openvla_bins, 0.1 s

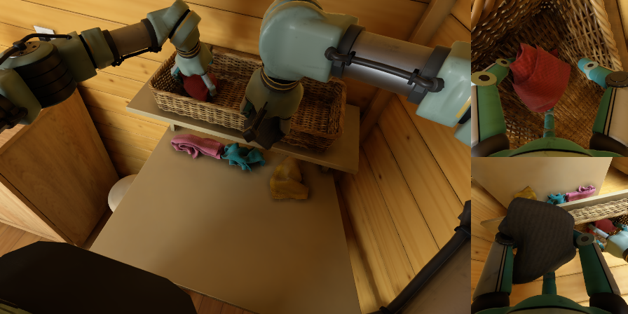R 61 -80 555, -3 26 96, -53 -82 21, 16, tips 0 -21 146, 13 7 147, -12 6 147. L -100 -233 811, 8 19 98, 42 -90 14, 98, tips 0 57 146, 49 -29 147, -49 -28 147. Base. Camera 874, 7 -61 -79

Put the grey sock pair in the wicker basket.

128 128 128 128 128 128 23 128 128 128 128 128 128 128 128 128 127 126 122 128 128 128 176 128 128 128 128 128 128 128 128 128 128 128 128
